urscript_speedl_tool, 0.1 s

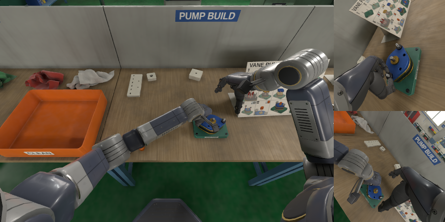R 219 405 355, 0 100 0, -39 0 92, 95, tips 15 -8 124, 23 102 125, 6 102 125, -10 40 66, -21 39 59. L 173 634 408, -2 100 6, -70 3 -71, 8, tips 18 -31 106, 18 -62 108, 7 -45 64, -10 -42 57, -22 -41 52. Base. Head 0 53. Camera 706, 0 80 60, 100 0 0

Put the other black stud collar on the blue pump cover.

speedl(in_tool([0.000, 0.000, 0.000, 0.00, 0.00, 0.00]), a=5) # right
rq_move(50) # right
set_thumb([0.000, 0.080, 0.000]) # right
set_index([0.000, -0.080, 0.000]) # right
set_middle([0.000, -0.080, 0.000]) # right
set_ring([0.000, 0.000, 0.000]) # right
set_little([0.000, 0.000, 0.000]) # right
speedl(in_tool([0.000, 0.000, 0.000, 0.00, 0.00, 0.00]), a=5) # left
rq_move(239) # left
set_thumb([0.000, 0.000, 0.010]) # left
set_index([-0.010, -0.030, 0.020]) # left
set_middle([0.000, 0.000, 0.000]) # left
set_ring([0.000, 0.000, 0.000]) # left
set_little([0.000, 0.000, 0.000]) # left
set_base([0.000, 0.000, 0.00])
set_head([0.00, 0.00])
